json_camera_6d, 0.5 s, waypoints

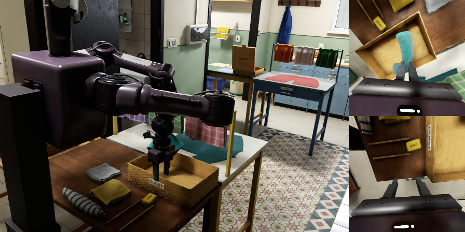R -52 233 1229, -4 94 35, 62 -25 74, 50. L -44 68 1481, -4 94 35, -34 -34 88, 9. Base. Camera 839, 3 -94 -34
{"right": {"position": [-0.052, 0.233, 1.229], "rotation": [-0.782, -0.243, 0.574, 0.623, -0.252, 0.741], "gripper": 0.050}, "left": {"position": [-0.044, 0.068, 1.481], "rotation": [-0.938, 0.087, -0.335, -0.344, -0.338, 0.876], "gripper": 0.009}, "base": [0.000, 0.000, 0.000]}

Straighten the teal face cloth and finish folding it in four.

{"right": {"position": [-0.051, 0.219, 1.225], "rotation": [-0.782, -0.244, 0.574, 0.623, -0.252, 0.741], "gripper": 0.050}, "left": {"position": [-0.043, 0.056, 1.476], "rotation": [-0.937, 0.088, -0.339, -0.348, -0.338, 0.874], "gripper": 0.007}, "base": [0.000, 0.000, 0.000]}
